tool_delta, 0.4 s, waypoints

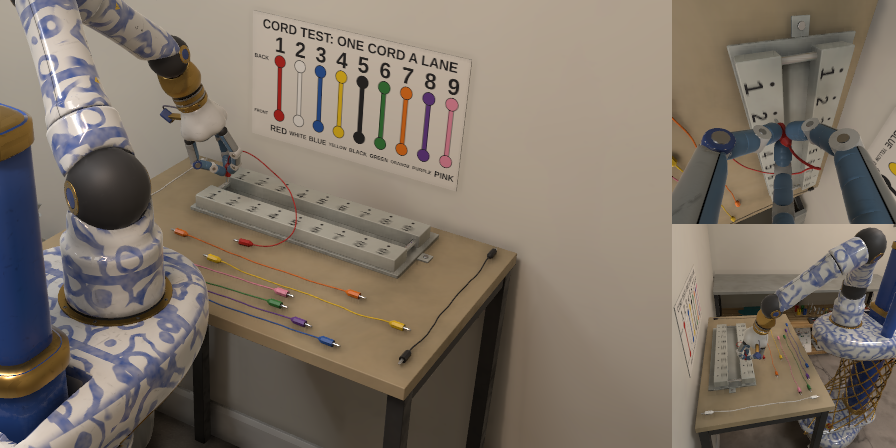R -167 842 1698, 38 91 16, 82 -41 40, 7, tips 0 -11 144, 11 5 144, -11 5 144. Base. Camera 940, 2 49 87, 100 -5 0

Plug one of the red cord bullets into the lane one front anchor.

R527483517494495509493t500512493i477491484m523492485 B500500500
